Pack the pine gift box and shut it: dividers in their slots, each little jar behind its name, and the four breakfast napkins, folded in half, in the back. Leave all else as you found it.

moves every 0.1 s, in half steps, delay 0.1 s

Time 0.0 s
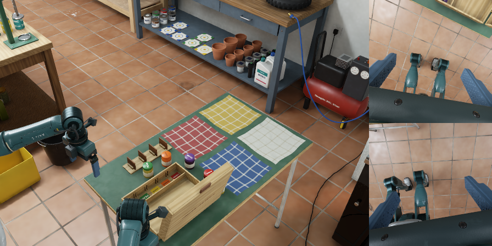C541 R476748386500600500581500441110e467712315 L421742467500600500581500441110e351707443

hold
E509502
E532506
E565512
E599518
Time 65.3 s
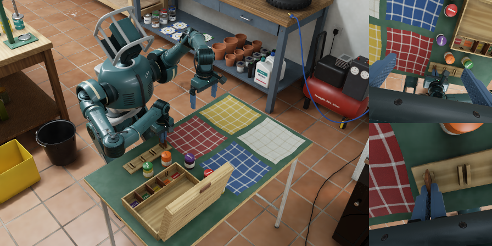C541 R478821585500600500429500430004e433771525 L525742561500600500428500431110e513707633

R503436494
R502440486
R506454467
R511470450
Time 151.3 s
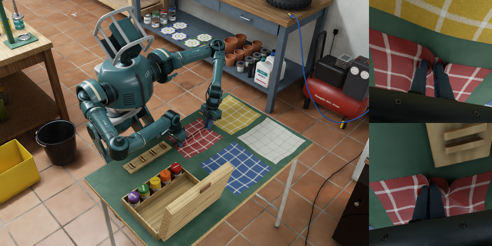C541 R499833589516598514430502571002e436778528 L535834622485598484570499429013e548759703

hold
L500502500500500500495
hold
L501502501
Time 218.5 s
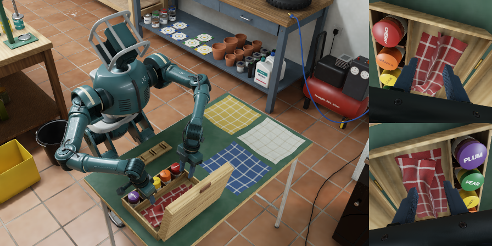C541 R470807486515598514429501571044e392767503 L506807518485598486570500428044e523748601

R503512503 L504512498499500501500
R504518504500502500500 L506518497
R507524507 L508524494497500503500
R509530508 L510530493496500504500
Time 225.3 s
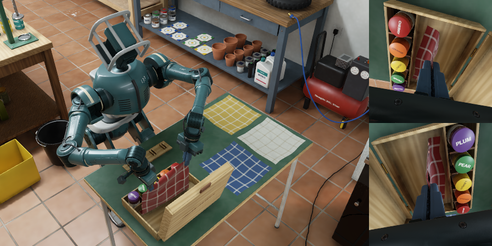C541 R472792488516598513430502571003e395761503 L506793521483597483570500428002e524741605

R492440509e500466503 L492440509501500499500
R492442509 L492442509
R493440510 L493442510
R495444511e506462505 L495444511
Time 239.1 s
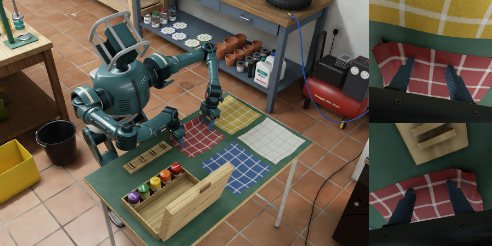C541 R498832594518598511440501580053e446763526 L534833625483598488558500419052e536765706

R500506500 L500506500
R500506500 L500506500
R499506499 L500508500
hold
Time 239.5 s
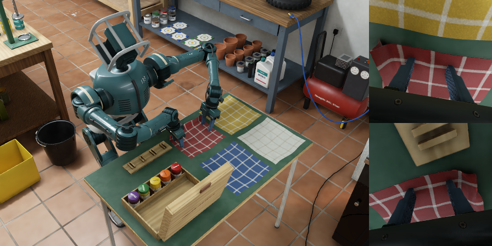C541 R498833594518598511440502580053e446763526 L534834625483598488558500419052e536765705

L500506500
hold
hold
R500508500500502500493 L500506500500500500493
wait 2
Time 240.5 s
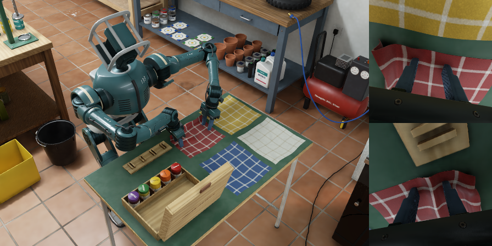C541 R498833594518598512441501580040e446763526 L534834625483598488559500419040e536765705

R499508501499500501500
R499508501499500501494 L500506500500500500493
hold
R499508499
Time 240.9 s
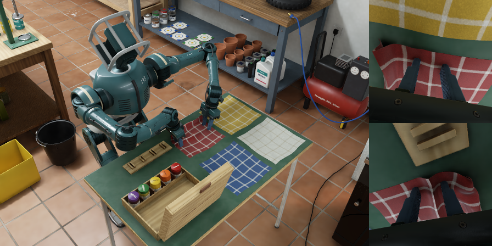C541 R498833594518598511441502580035e446763526 L534834625483598488559500419034e536765705

hold
R499508499501500501492 L500506500499500501493
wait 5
R499506501500498503496 L501506499500500500495
hold
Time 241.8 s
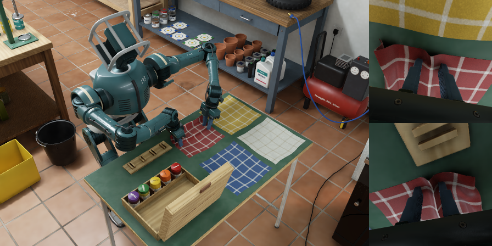C541 R498833594519598512441502581028e446763526 L534834625483598488559500419029e536765706

hold
hold
R497506503500500500495 L500504500500500500495
L500506500
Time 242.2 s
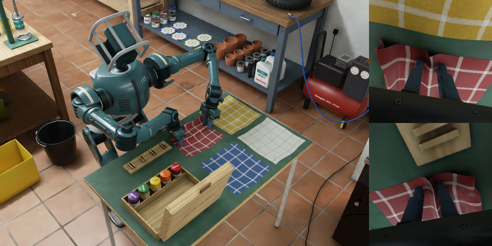C541 R498833593518598511440502580025e446763526 L534834625483598488559500419025e536765705

R497506503501500501500
hold
R499506501501500501496 L500506500500500500495
hold
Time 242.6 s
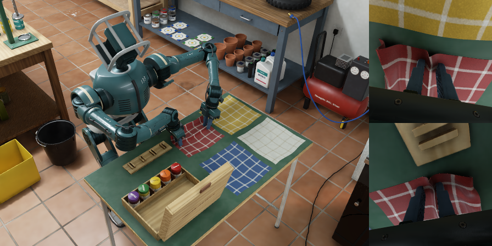C541 R498833594518598511440502580020e446763526 L534834625483598488559500419021e536765705

hold
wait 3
R499506501501500501492 L500506500500500500492
R499506501501500501492 L500506500500500500492
R499506501501500501492 L500506500500500500494
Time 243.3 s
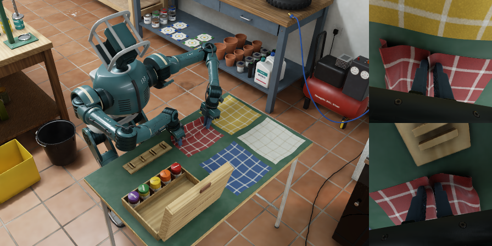C541 R498833594518598512440502580011e446763526 L534834625483598488559500419008e536765705

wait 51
L500504500
R499504499
L500502500
R500502500
hold
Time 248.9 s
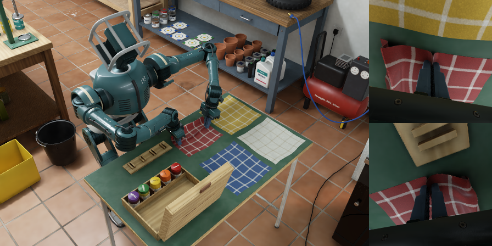C541 R498833594518598512440501580006e446763526 L534834625483598488559500419002e536765705

R500502500499500501495
hold
hold
hold
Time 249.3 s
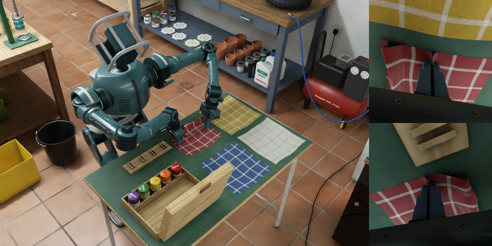C541 R497833594517598512440501580002e446763526 L534834625483598488559500419002e536765705

L500502500500500500510
hold
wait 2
L500502500500500500494
L500502500500500500494
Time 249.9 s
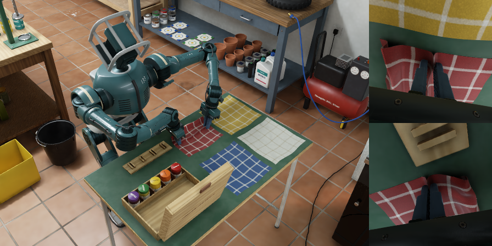C541 R498833594517598512440501580002e446763526 L534834625484598488559500419012e536765705

L500502500499500501494
hold
L500502500500500500500
hold
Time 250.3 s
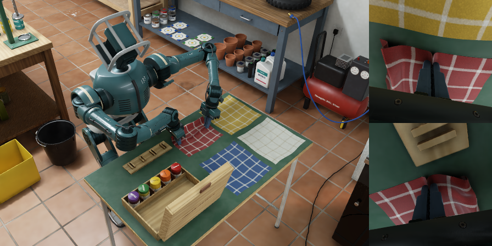C541 R497833594517598512440501580002e446763526 L534834625483598487559500419002e536765706

hold
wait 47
R501498499500498500500 L500498500
R501492499500496500500 L499492501500496500500
R503482497500492500500 L499482501500492500500
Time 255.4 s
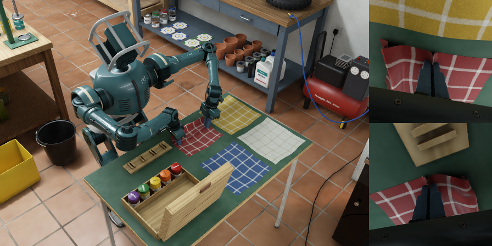C541 R498833594517598512440501580002e446763526 L534834625483598488559500419002e536765706

R504472498500488500500 L497472503500488500500
R506462497500486500500 L496464504501486501500
R506454497500486497500 L496456504501486501500
R503450497501490499500 L497450503500490500500
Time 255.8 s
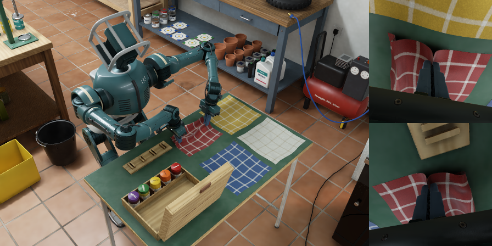C541 R498828593516598513434501575002e445761526 L533828626484598487565500424002e535765708

R501450499500492500500 L499450501500494500500
R501448499 L500450500
R501448499 L500450500
R500448500 L500450500
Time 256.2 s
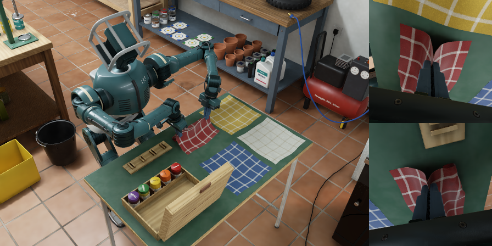C541 R499817593516598514430502571002e444756525 L533818626485598486569500428002e533765709

R500450500 L500450500
R500450500 L500450500
R501450499 L500450497500498500500
R500448497 L498450496
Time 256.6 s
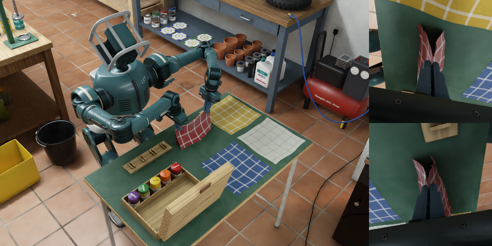C541 R499806593516598514430502571002e443750525 L533807626484598486569501427002e534764708

R498448493 L497450494
R495452490 L495452490
R494454489 L495456487
R495460487 L497462489
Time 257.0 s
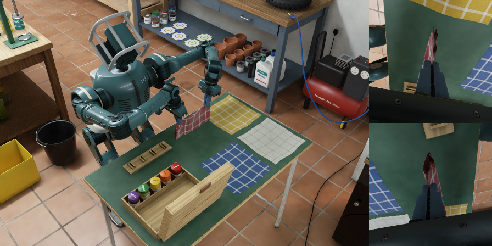C541 R498796592516598514430502571002e441745525 L532796625485598486570500428002e536762706

R498468490 L497468492
R498480493 L496478493
R498488496 L498488496
R499494499 L500494497
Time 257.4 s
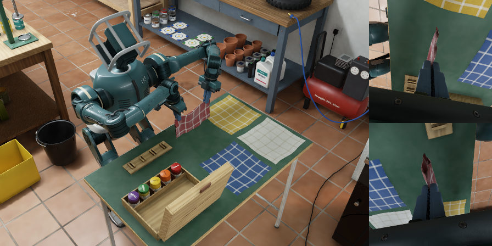C541 R497789589516598514430502571002e439743524 L531790623485598486569500428002e538759703

hold
hold
hold
hold
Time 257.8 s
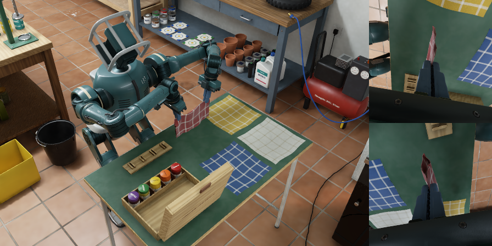C541 R497788589516598514430502571002e439742524 L531789622485598486570501428002e538759702

hold
hold
hold
hold
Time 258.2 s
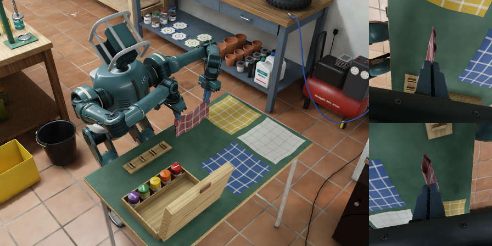C541 R497788589516598514430502571002e439742524 L531789622485598486569500428002e538759702

hold
hold
hold
hold
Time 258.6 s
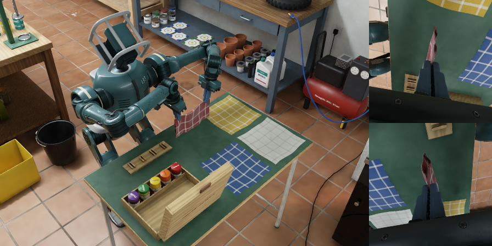C541 R497788589516598514430502571002e439742524 L531789622485598486569501428002e538759702

hold
hold
R496500496 L496500496
R493500490 L491500492e501490496
